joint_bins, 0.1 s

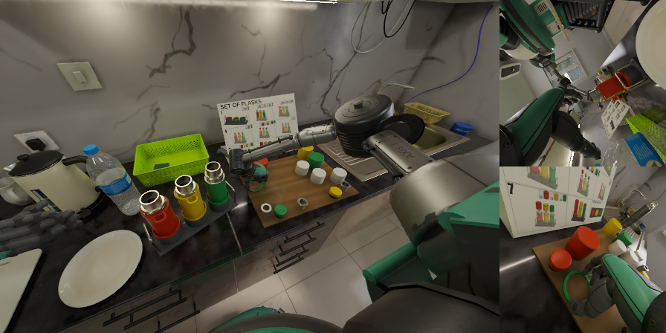R joints 92 33 -122 86 59 -79 131, 528 -242 26, 0 0 -100, 41 -91 0, 38, tips 15 10 124, 15 82 123, 6 44 71, -10 40 63, -21 39 57. L joints 26 82 -39 95 -14 71 -4, 440 273 230, 69 -70 -20, 71 71 -1, 96, tips 15 12 123, 22 -105 124, 4 -106 125, -13 -107 121, -28 -105 102. Torso joints 349. Base. Head -23 40. Camera 93 -33 553, 68 -30 -67, -39 -92 1

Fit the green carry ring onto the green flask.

127 125 130 122 135 123 135 60 128 129 128 128 127 128 128 128 128 128 128 128 128 128 127 128 128 128 128 128 128 128 255 128 128 128 128 128 128 128 128 128 128 128 128 128 128 128 127 128 128 128 128 128
